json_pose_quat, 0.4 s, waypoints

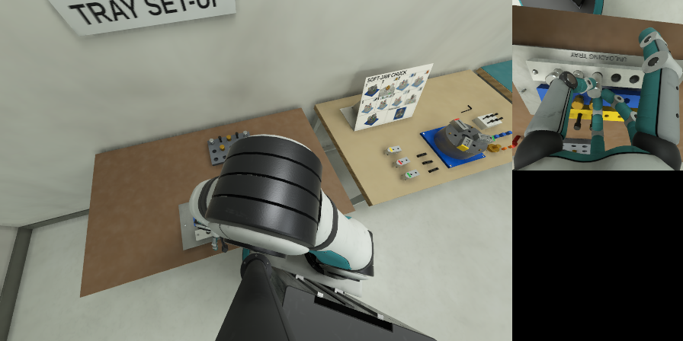R 36 373 83, 1 0 -100, 26 97 0, 17, tips 0 -17 145, 89 -29 145, 7 12 144, -11 15 146, -89 -29 145. Base. Head 18 66. Camera -3 208 875, 39 12 -91, 30 -95 0
{"arm": {"position": [0.036, 0.373, 0.083], "rotation": [0.004, 0.132, 0.991, -0.001], "gripper": 0.017, "thumb": [0.000, -0.017, 0.145], "index": [0.089, -0.029, 0.145], "middle": [0.007, 0.012, 0.144], "ring": [-0.011, 0.015, 0.146], "little": [-0.089, -0.029, 0.145]}, "base": [0.000, 0.000, 0.000], "head": [0.307, 1.147]}

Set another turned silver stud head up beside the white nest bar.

{"arm": {"position": [0.032, 0.375, 0.083], "rotation": [0.055, 0.129, 0.990, -0.008], "gripper": 0.002, "thumb": [-0.001, 0.004, 0.130], "middle": [0.004, 0.008, 0.140], "ring": [0.000, -0.010, 0.128]}}
